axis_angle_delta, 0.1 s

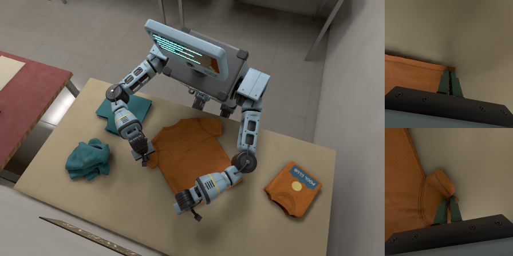R 538 -106 15, 0 1 -100, 86 -51 0, 9. L 650 224 15, 0 0 -100, 86 -51 0, 4. Base. Camera 769 366 1239, -38 -25 -89, -51 86 -3

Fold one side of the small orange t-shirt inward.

right position: 0.1 -0.1 -0.4; rotation: -0.84 0.49 -0.24 0.2; gripper: 0.9
left position: 0.0 0.0 -0.3; rotation: 0.09 0.99 -0.09 0.2; gripper: 0.0
base: 0.0 0.0 0.0
